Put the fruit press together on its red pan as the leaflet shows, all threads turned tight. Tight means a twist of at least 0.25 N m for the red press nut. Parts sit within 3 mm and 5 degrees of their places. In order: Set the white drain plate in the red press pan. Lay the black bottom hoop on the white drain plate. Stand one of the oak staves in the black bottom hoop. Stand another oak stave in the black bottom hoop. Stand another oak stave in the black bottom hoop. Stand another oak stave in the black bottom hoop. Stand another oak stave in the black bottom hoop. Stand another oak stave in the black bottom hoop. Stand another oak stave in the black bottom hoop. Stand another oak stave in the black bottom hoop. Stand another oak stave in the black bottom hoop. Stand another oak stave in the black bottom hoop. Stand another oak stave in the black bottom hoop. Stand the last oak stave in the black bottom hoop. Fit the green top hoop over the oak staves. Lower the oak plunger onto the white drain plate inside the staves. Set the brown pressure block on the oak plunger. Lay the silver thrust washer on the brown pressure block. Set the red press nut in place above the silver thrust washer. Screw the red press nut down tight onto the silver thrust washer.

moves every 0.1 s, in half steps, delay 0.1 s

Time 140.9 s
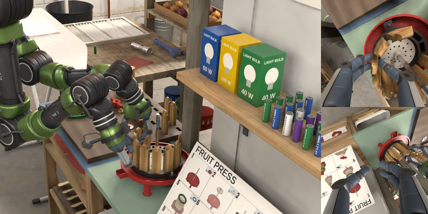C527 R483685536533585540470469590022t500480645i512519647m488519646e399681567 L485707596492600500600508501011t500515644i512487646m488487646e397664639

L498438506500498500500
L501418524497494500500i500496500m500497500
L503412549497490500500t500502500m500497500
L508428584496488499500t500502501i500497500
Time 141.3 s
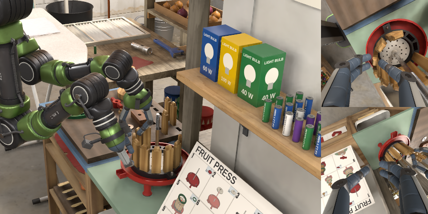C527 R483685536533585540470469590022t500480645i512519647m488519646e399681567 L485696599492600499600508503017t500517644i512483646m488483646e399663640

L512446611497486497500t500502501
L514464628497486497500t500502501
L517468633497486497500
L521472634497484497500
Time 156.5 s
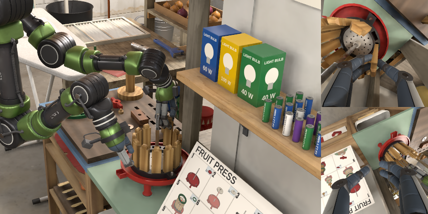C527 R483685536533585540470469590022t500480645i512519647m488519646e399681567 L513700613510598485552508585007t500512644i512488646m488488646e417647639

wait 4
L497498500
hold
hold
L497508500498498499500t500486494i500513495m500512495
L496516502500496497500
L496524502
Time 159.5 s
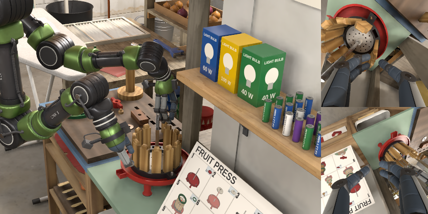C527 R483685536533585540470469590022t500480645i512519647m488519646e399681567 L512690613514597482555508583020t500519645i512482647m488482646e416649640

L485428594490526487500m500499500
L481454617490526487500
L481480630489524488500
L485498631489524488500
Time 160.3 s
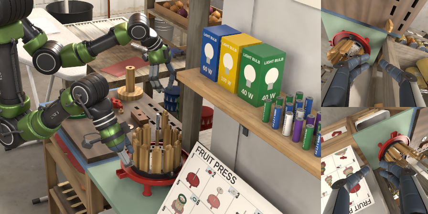C527 R483684536533585540470469590022t500480645i512519647m488519646e399681567 L510685652520592465578507562022t500520645i512481647m488481646e404664664

L502604567489526485500
L501614537490524487500
L497608516492518488500
L498592506494512492500
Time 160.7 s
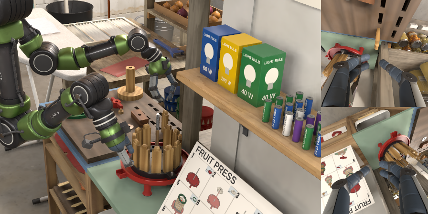C527 R483684536533585540470469590022t500480645i512519647m488519646e399681567 L511704660521588457587504550022t500520645i512481647m488481646e399667670

L496578502497506495500
L497566500
L497552500
L497536500
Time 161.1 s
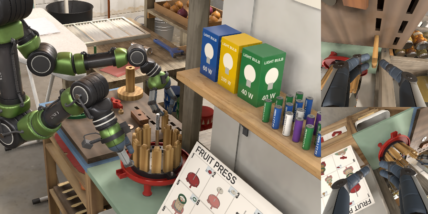C527 R483684536533585540470469590022t500480645i512519647m488519646e399681567 L511716660521587455588503547022t500520645i512481647m488481646e397668670

L497520500
L497510500
L497504500
hold
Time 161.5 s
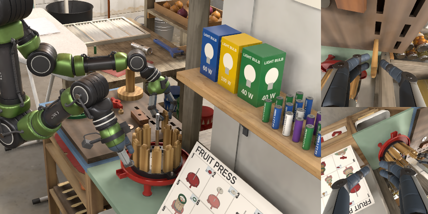C527 R483684536533585540470469590022t500480645i512519647m488519646e399681567 L511719660521587455588503547022t500520645i512481647m488481646e397668670

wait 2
Lt500496500i500505500m500504500
L497496500
Li500505500m500504500
L497494500t500496500i500505500m500504500
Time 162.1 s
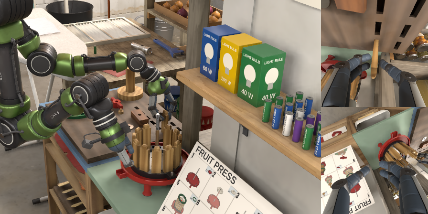C527 R483685536533585540470469590022t500480645i512519647m488519646e399681567 L511719660522587455588503548015t500517645i512485647m488484646e397669670

Lt500496500m500504500
L497490500t500493498i500506498m500505498
L497474500t500485493i500513494m500512495
L497452500500498500500t500480489i500517492m500516493
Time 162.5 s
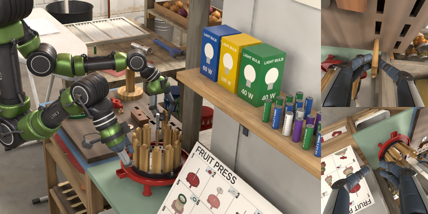C527 R483685536533585540470469590022t500480645i512519647m488519646e399681567 L511718660522587455588503548009t500513645i512488647m488488646e397669670

L497426500500488500500t500483491i500515493m500514494
L497406500500476500500
L494388498499466502500t500483492i500516493m500515494
L491382495497460500500i500517493
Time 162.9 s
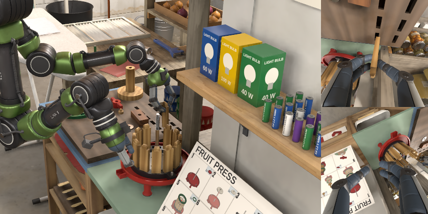C527 R483684536533585540470469590022t500480645i512519647m488519646e399681567 L511706660525587457584503555006t500512644i512489646m488488646e396669669

L479394488497456500500
L467418478499454502500
L451454462499454502500
L443484450499456502500
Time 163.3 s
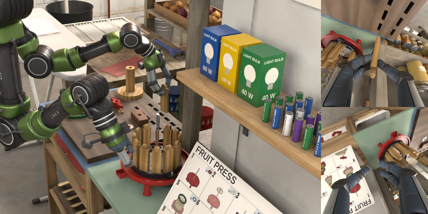C527 R483685536533585540470469590022t500480645i512519647m488519646e399681567 L507689658535586464567504574006t500512644i512489646m488488646e394670665

L444508433499456502500
L455514416499456502500
L473516397499456502500t500484493i500516493
L490516383499458502500
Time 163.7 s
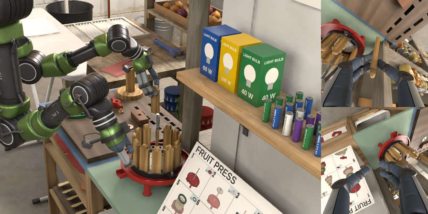C527 R483684536533585540470469590022t500480645i512519647m488519646e399681567 L499690646543586474545505589006t500512644i512489646m488488646e388673658

L507514376499462502500
L516510373499464502500
L517512385499464502500t500485493i500515493m500514494
L515516403497464500500m500513494
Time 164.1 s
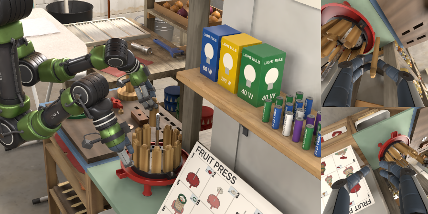C527 R483685536533585540471469590022t500480645i512519647m488519646e399681567 L501692625547587484523506597006t500512644i512489646m488488646e394668647

L508526437498470499500
L503534468498478499500
L499534492500488500500
L497530500
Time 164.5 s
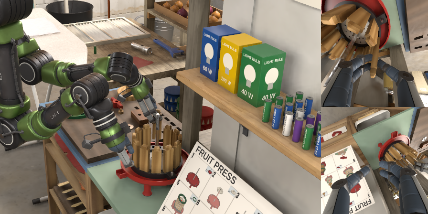C527 R483685536533585540470469590022t500480645i512519647m488519646e399681567 L503697615550586492506506600006t500512644i512489646m488488646e398664641

L497520500
L497512500
hold
hold
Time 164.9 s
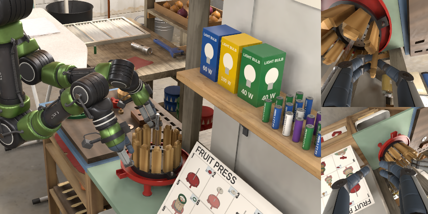C527 R483685536533585540470469590022t500480645i512519647m488519646e399681567 L503701615550586492505506600006t500512644i512489646m488488646e398664641

hold
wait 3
L497506500496498499500
L496514502494496498500
L496522502
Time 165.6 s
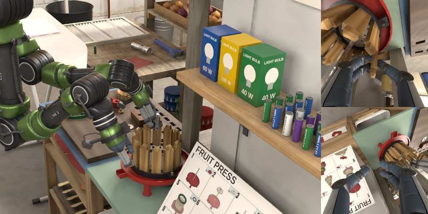C527 R483685536533585540470469590022t500480645i512519647m488519646e399681567 L503702615550586491504508600006t500512644i512489646m488488646e398664642

L497522503
L499524502
L499524502
L497520500
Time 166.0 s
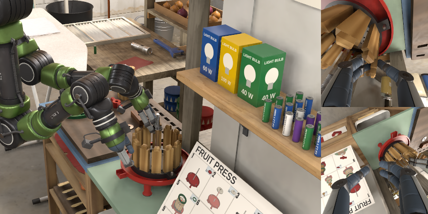C527 R483684536533585540470469590022t500480645i512519647m488519646e399681567 L503706615550586491503509600006t500512644i512489646m488488646e397665642

L497512500
hold
hold
hold
Lt500492497i500508497m500507497
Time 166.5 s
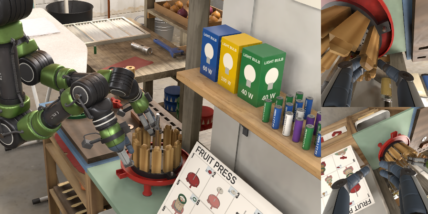C527 R483684536533585540470469590022t500480645i512519647m488519646e399681567 L503708615551586491503509600007t500512644i512489646m488488646e397665642

Lt500501500i500501500m500501500
L497496500t500502500i500499500m500499500
L497490500t500502500i500497500m500497500
L497468500t500503500i500496500m500496500
L499440502500500500500
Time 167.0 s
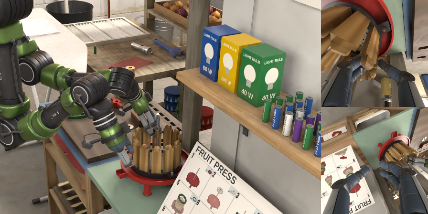C527 R483685536533585540470469590022t500480645i512519647m488519646e399681567 L502707615550586491503509600013t500515644i512486647m488485646e397665642

L499406502500502503500i500496500m500497500
L494390508502506507500t500502501i500496500m500497500
L473404530505510512500t500502501
L449436556507512516500t500502501
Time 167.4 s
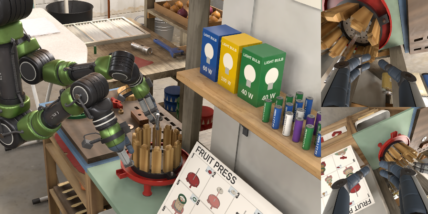C527 R483685536533585540470469590022t500480645i512519647m488519646e399681567 L502690616547588490506508600019t500518645i512482647m488482646e399663641

L428478578507512516500
L416508589507512514500t500501500
L412528594505512512500t500501500
L412534594505512512500
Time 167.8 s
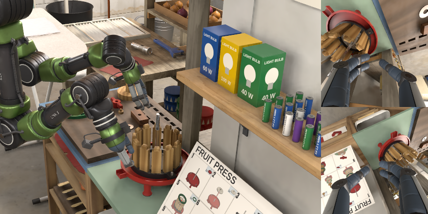C527 R483684536533585540470469590022t500480645i512519647m488519646e399681567 L489689630539592491513505599021t500519645i512481647m488481646e391670649

L414536592505510512500
L414536592507510514500
L414538592507510514500
L414536592507512514500
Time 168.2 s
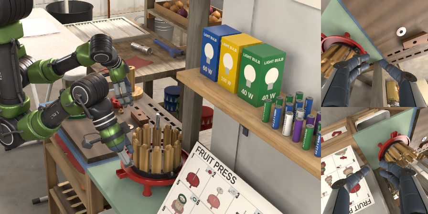C527 R483685536533585540470469590022t500480645i512519647m488519646e399681567 L474696646531595492519503598022t500520645i512481647m488481646e378676657

L414538592504512514500
L414536592504512514500
L414536592507510514500
L414536592507510514500
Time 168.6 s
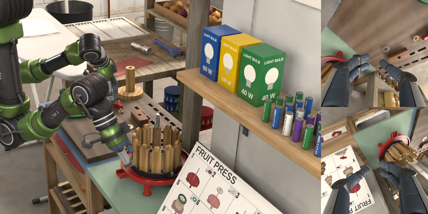C527 R483684536533585540470469590022t500480645i512519647m488519646e399681567 L459702662523597492526502597022t500520645i512481647m488481646e363680664

L414536592507510514500
L414536592507512514500
L414538592507512514500
L414538592505512512500
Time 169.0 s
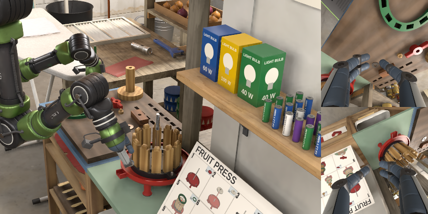C527 R483684536533585540470469590022t500480645i512519647m488519646e399681567 L445709678514599495532500595022t500520645i512481647m488481646e349681666

L414538592505510512500
L414536592505510512500
L414536592507510511500
L417538587507510511500
